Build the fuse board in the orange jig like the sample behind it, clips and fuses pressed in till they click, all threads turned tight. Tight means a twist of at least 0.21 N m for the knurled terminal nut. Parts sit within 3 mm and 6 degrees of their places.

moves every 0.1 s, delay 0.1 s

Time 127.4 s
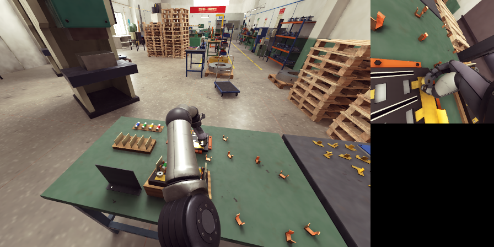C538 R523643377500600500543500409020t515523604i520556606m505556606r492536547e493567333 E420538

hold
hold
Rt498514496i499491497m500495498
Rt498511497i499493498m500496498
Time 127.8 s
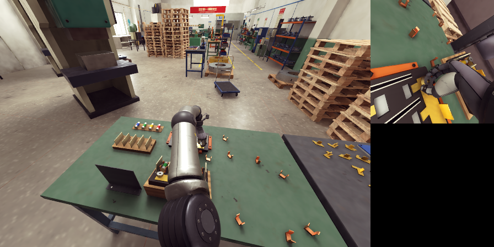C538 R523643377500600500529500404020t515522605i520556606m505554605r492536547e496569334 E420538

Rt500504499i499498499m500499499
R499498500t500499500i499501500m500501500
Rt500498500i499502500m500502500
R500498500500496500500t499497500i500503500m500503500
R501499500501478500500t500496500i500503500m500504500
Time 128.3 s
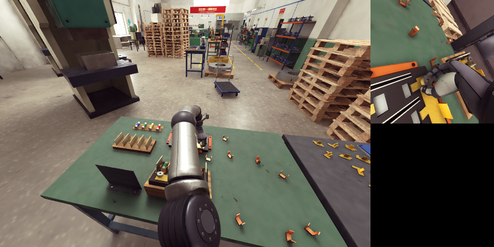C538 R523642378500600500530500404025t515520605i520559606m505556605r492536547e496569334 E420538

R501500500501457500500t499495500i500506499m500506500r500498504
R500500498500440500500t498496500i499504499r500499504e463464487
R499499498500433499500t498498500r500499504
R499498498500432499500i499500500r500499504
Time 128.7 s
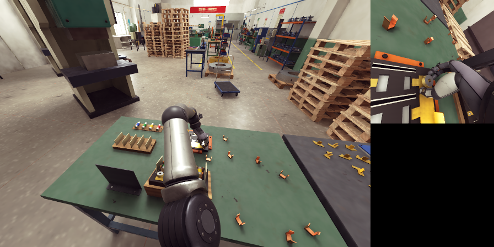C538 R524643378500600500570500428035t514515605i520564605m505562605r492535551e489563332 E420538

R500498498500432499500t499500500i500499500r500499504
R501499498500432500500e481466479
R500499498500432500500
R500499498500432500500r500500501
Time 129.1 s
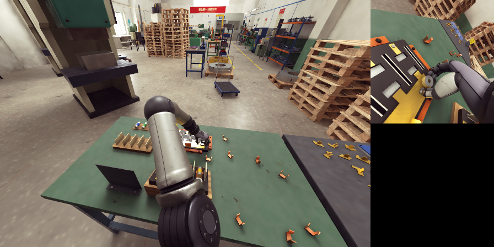C538 R524643378500600500600500498035t513515605i520563605m505563605r492534555e479551325 E420538

R500499498500432500500
R499499498500432500500
R499500499500432500500e515492500
R499499499501432500500
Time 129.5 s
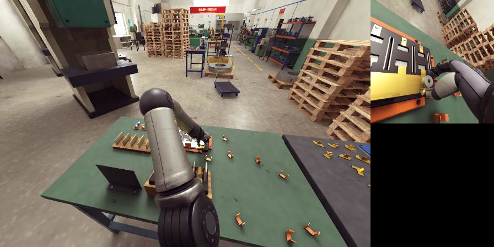C538 R524642377500600499572500569035t513515605i520563605m505563605r492534555e479543321 E420538

R499500499501432501500
R499500499500432501500
R499499499500431501500
R499499499500431500500
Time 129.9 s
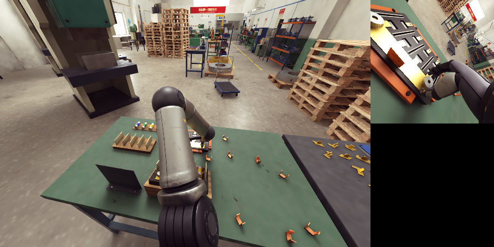C538 R524642378501600500502500600035t513515605i520563605m505563605r492534555e486543323 E420538

R499499498500432501500
R499500498500432500500
R500500498499432500500
R500500498499432500500
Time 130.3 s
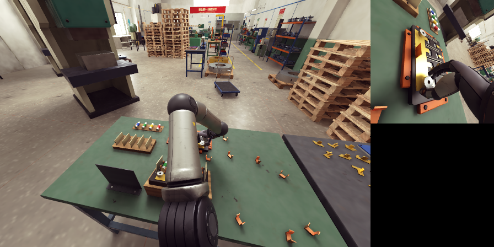C538 R524642378501600501430500572035t513515605i520563605m505563605r492534555e495550328 E420538

R500499498499436500500
R499499498500454501500
R499499498500475501500
hold
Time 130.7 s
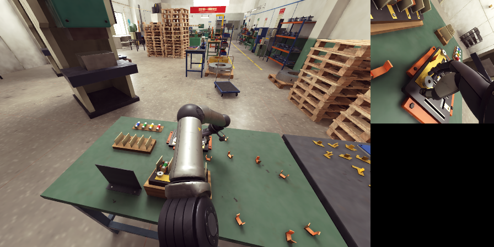C538 R524642377500600500401500513035t513515605i520563605m505563605r492534555e502561332 E420538

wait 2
R499499500
hold
Rt500506500i500496500m501495500
hold
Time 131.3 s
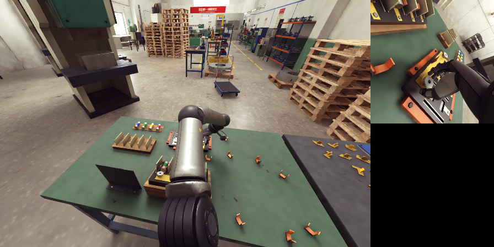C538 R524642378500600500400500510035t513515605i520563605m505563605r492534555e503563332 E420538

Rt500505500i500496500m500495500
Rt500505500i500496500m500495500
Rt499500500i500496500m500495500
Ri500496500m500500499
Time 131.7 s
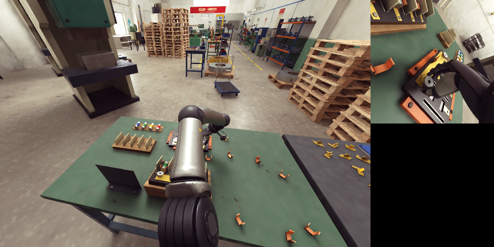C538 R524642378500600500400500510025t513521605i520558605m505557606r492534555e503563332 E420538

Ri500498500m500500499
Rt500508499m500496499
Rt501514497i500497499m500493499r500500498
hold
R499499499500512500500t501511497i499496499m499494498r500500497
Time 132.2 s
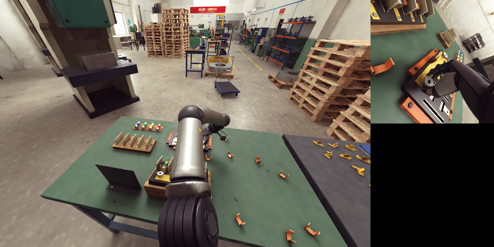C538 R524642378500600500400500510022t513522605i520556605m506556606r492534554e503563332 E420538

R499499499500533500500e492482495
R499499499500552499500r500500498
R499499499500564500500r500500498
R499499498500567500500
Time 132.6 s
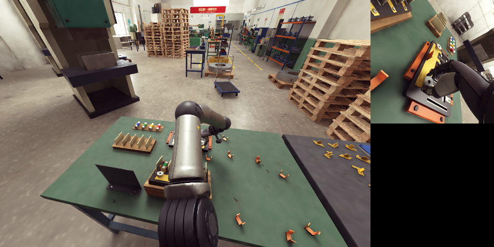C538 R524642378500600500411500546022t513522605i520556605m505556606r492534552e500558331 E420538

R499499498500568500500t501513497i500495499m500493498r500500498e476468485
R499499498500568500500t501515496m500493497r500500498
R499499498500569500500i499494498m500492497r500500498
R499499498499569500500r500501498
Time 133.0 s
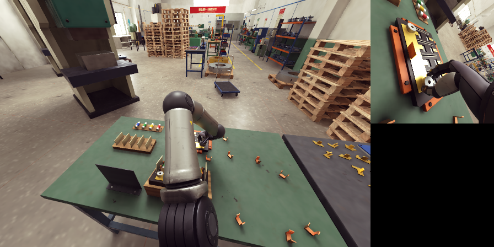C538 R524643378500600501469499595021t513522605i520555605m505556605r492534549e492548326 E420538

R499499498499568500500
R499499498499568500500
R499499498500568500500
R499499498500569500500r499501499
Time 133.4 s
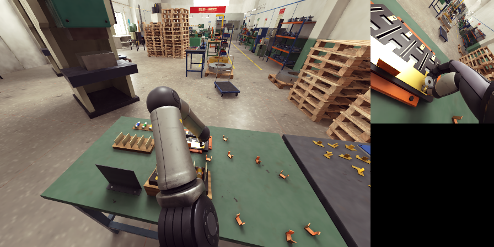C538 R524643378500600500546500589021t512522604i519556605m505556605r492535548e483542321 E420538

R499499498500569500500
R499499498500569500500
R498499499499568500500e501523513
R498499499499568500500
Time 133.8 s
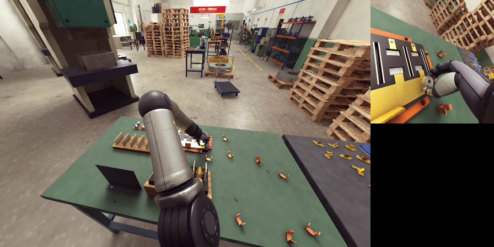C538 R524643377500600501595500530021t513523604i520556605m505557605r491536547e477545321 E420538

R498499499499568500500e519532521
R499499499500568500500
R499499499500569500500
R499499500500569500500
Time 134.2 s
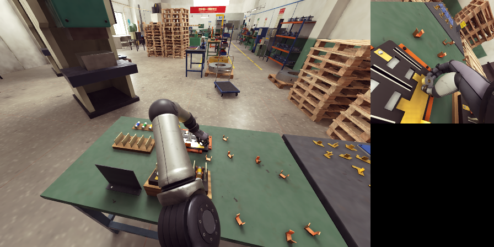C538 R524642377500600500589500454021t514523604i520557605m505557606r491536547e481554327 E420538

R499499500500569501500
R500499500500556501500
R500499499500535501500
hold
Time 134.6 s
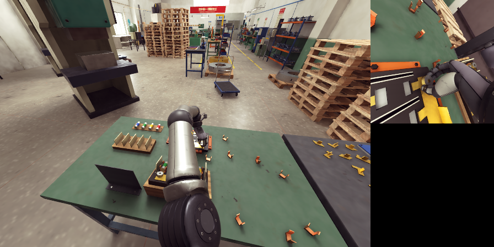C538 R523643378500600500536500407021t514523604i520557605m505556605r491536547e493568333 E420538

hold
Rt498514496
hold
Rt498510497i499495499m500495498
R499498499t500504499i500498499m500498499
Rt500499500i500501500m500501500
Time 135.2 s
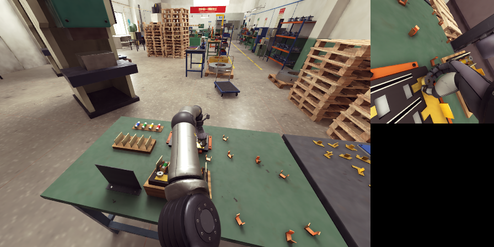C538 R523643377499600500528500404021t514522605i520557605m505556605r491536547e496570334 E420538

Rt500498500i500502500m500502500
Rt500497500i500503500m500504500
Rt500496500i500504500m500505500
R501499500500500499500t499496500i500505500m500506500r500499504
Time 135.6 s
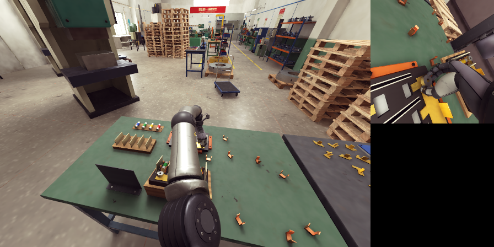C538 R523642378499600500528500404027t515519605i520560605m505559605r491536547e496570334 E420538

Ri500503500m500504500
R501499499t498498500r501499504
Rr501499504
Rr500499504
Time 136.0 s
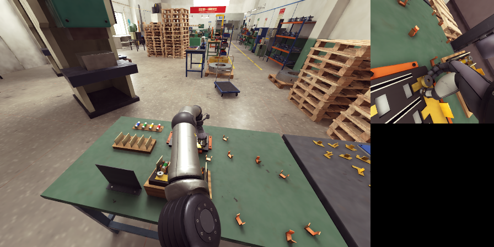C538 R524642378500600500528500404035t513516605i520563605m505563605r491535551e497570334 E420538

hold
R499498499500496500500r500500502
R499499499500478500500e487487497
R499500498501458500500
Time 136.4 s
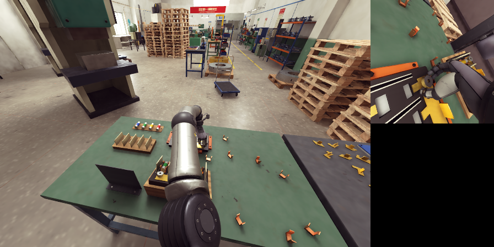C538 R524642378500600500530500405035t513515605i520563605m505563605r491534555e497570334 E420538

R499500498501442500500
R499499497500435500500
R499498498500433499500e465462480
R500498498500432499500
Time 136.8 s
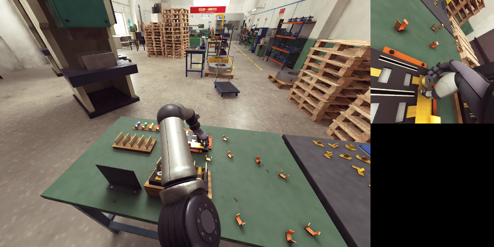C538 R524643378500600500581501441035t513515605i520563605m505563605r492534555e486560330 E420538

R500499498500432500500
R500499498500433500500
R499499498500433500500
R499499499500433500500
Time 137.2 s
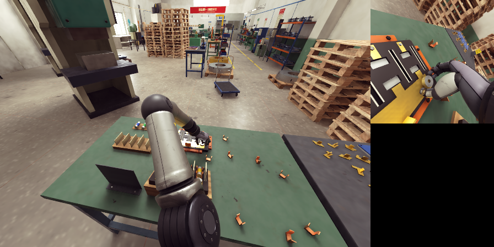C538 R524643378500600500599500514035t513515605i520563605m505563605r492534555e478549323 E420538

R499499499500433500500
R500499499501433500500e517489499
R500499499501433500500
R499500498501433500500
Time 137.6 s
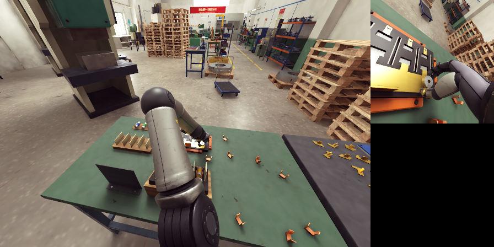C538 R524642378501600500561500579035t513515605i520563605m505563605r492534555e480542320 E420538

R498500498500433501500
R499500499500433501500
R499500499500433501500e522525518
R500500499500433500500
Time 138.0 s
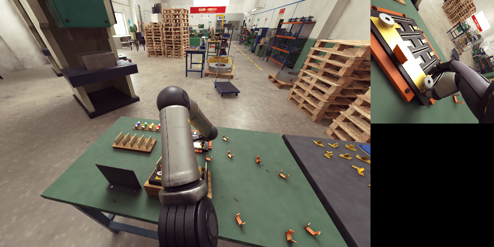C538 R524642378500600500488500599035t513515605i520563605m505563605r492534555e489543323 E420538

R499499498500433500500
R499499498500432500500
R500499498499433500500
R500499498499436500500
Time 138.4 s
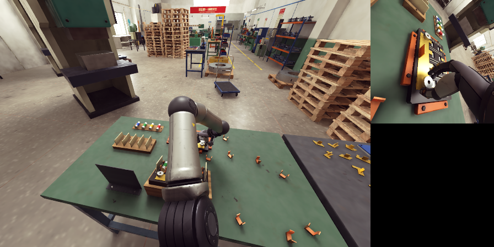C538 R524642378501600501422500563035t513515605i520563605m505563605r492534555e496553329 E420538

R500499498499455500500
R499499498500475501500
hold
hold
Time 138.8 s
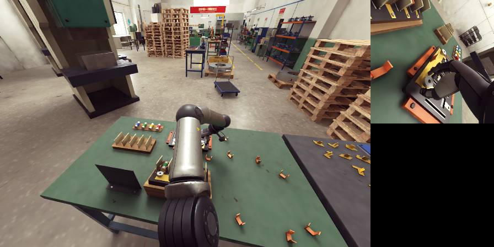C538 R524642377500600500402500518035t513515605i520563605m505563605r492534555e501562332 E420538

hold
hold
Rt500505500i500496500m500495500
hold
Rt500505500i500496500m500495500
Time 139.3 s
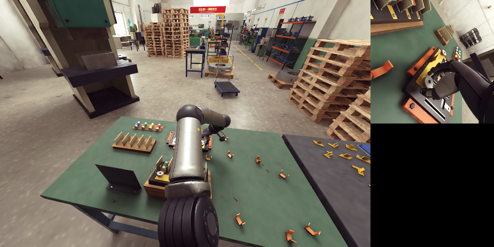C538 R524642377500600500401500517031t513518605i520561605m505561605r492534555e502562332 E420538

Rt500505500i500496500m500495500
Rt500505500i500496500m500495500
Rt500500499i500496501m500499500
Rt500499499i499496500m500500499
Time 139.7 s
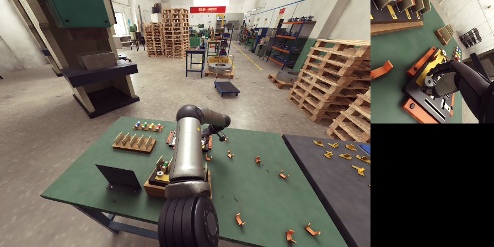C538 R524642377500600500402500517023t513521605i520557605m505557606r492534555e502562332 E420538

Rt500507498i499499499m500496498
Rt501513498i499497499m500494498r500500498
Rt501513498
R499499499500512500500i500496499m500494499r500500497
R499499499500533500500t500510497e491482495
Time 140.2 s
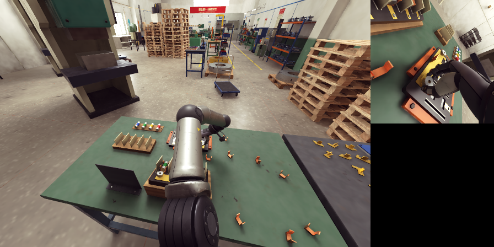C538 R524642377500600500402500518022t513523605i520557606m505557605r492534554e501562332 E420538

R499499499500553500500r500500498
R499499499500564500500m499493498r500500498
R499500499500567500500
R499499499499568500500t501513497i499496499m499493497r500500498
